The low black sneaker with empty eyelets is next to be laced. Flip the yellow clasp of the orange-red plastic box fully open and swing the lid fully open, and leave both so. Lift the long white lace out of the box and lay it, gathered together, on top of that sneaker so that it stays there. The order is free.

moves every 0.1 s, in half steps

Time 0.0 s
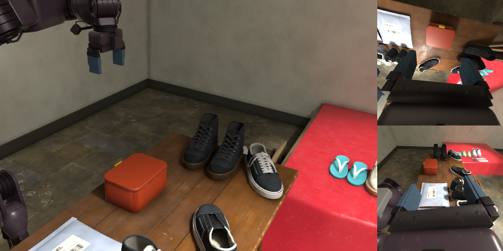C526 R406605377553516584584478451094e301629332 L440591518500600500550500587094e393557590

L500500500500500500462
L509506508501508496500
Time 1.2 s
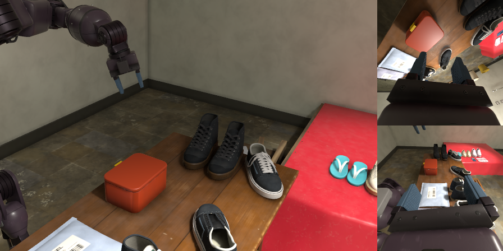C526 R406605377552516584584478451094e301629332 L456614532532595494594469512056e376565592

L503552515512558478500
L496552511514556478500
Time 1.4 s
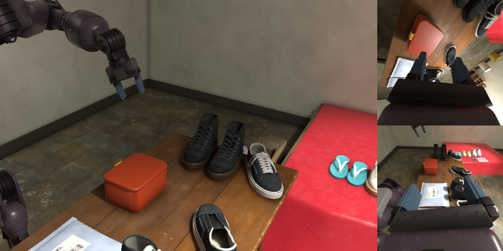C526 R406605377552516584584478451094e301630332 L456620534538592491592461490056e372566592

L490554508514556478500
L487556506516556479500
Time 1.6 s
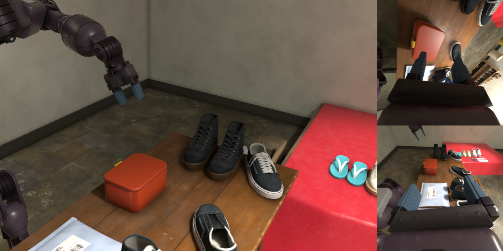C526 R406605377552516584584478451094e301629332 L455626534543590487584456469056e368567592

L483556505516554479500
L478554500517554477500
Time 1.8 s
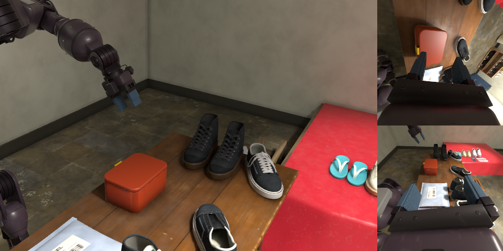C526 R406605377552516584584478451094e301629332 L453632535547587484572452451056e365566591

L474556497519554477500
L471558492521554478500
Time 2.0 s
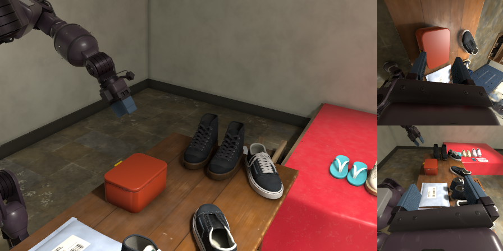C526 R406605377552516584584478451094e301629332 L450638534551584480556450434056e362566591

L469558490523552478500
L468558488523552478500
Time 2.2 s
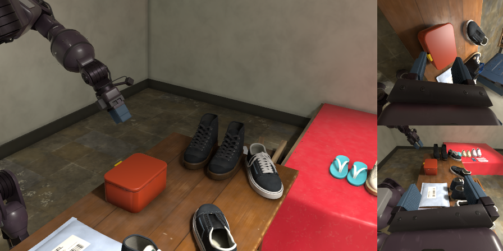C526 R406605377552516584584478451094e301629332 L447644533554581476538452421056e361566591

L466556485523550476500
L466558485525550476500
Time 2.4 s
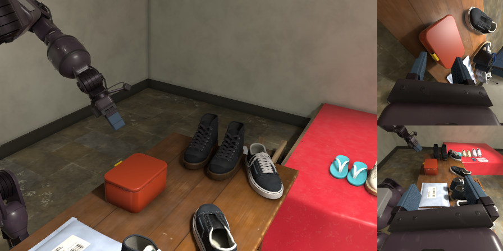C526 R406605377552516584584478451094e301629332 L443650531556578473518456412056e359568591

L469556484527550477500
L473556481527548475500
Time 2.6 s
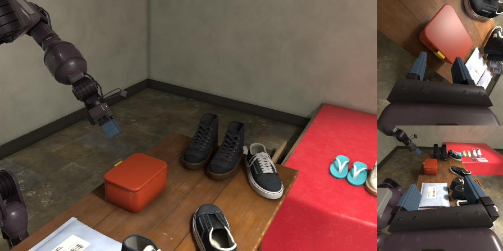C526 R406605377552516584584478451094e301629332 L440656529558576470497465406056e358571590

L478556479529546475500e482548486
L484552479531546475500e491548486
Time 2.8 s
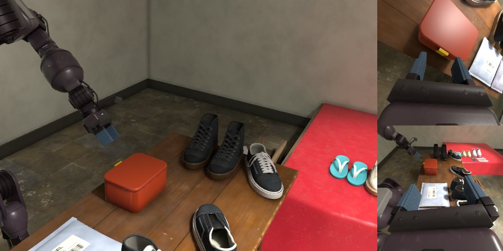C526 R406605377552516584584478451094e301630332 L438662527560573468478476405056e356576588

L492550480531546477500e502542488
L497542483526538481500e508534491
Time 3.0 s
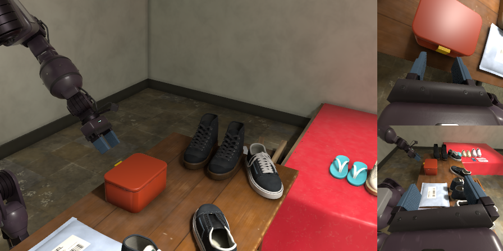C526 R406605377552516584584478451094e301630332 L437667525561572465461489409056e356581587

L500530488519526485500
L502518492512516490500
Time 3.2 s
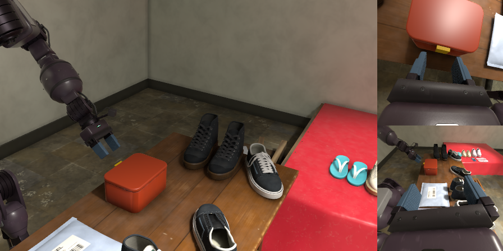C526 R406605377552516584584478451094e301630332 L437670524561571465453497412056e356584586

L500510498509510496500
L500506498
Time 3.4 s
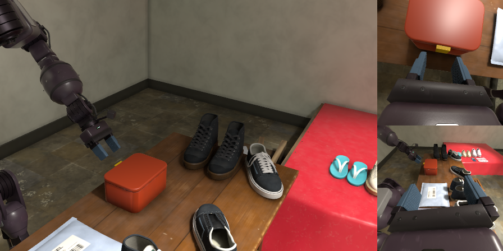C526 R406605377553516584584478451094e301630332 L437670523561571465450500413056e357585586

L500502498502502500500
hold
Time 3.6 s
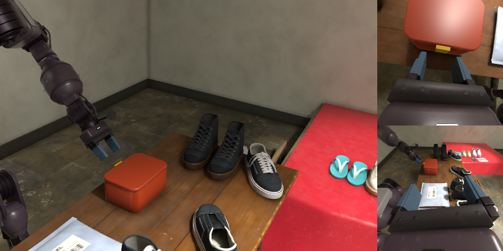C526 R406605377552516584584478451094e301630332 L437671523561571465450500413056e357585586

hold
hold
L505520495
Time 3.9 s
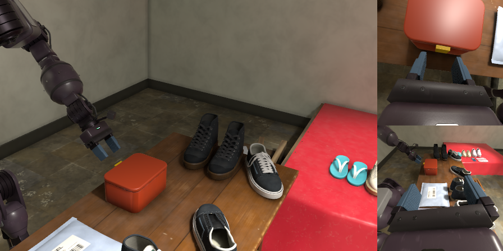C526 R406605377552516584584478451094e301630332 L437671523561571465450500413056e358585586

L508542489
L511552486
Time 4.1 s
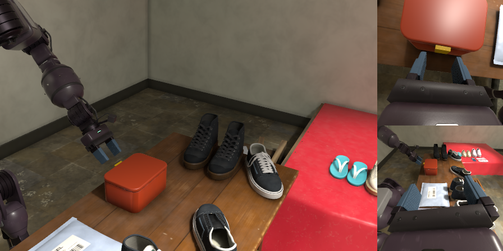C526 R406605377552516584584478451094e301630332 L438675522561571465450500413056e359589585

L511548488498500500500
L511534488
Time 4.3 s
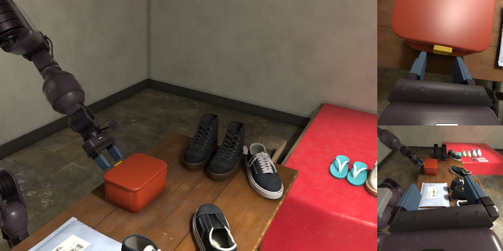C526 R406605377552516584584478451094e301630332 L439680521561571464450500413056e359594583

L512522490
L514516491
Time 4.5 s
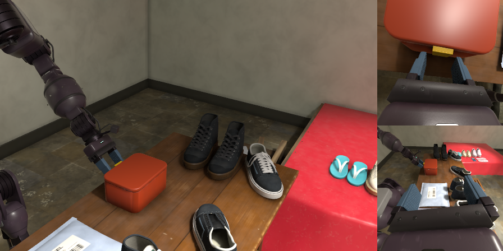C526 R406605377552516584584478451094e301630332 L440682520561570464450499413056e361596582

L514514492
L511508496
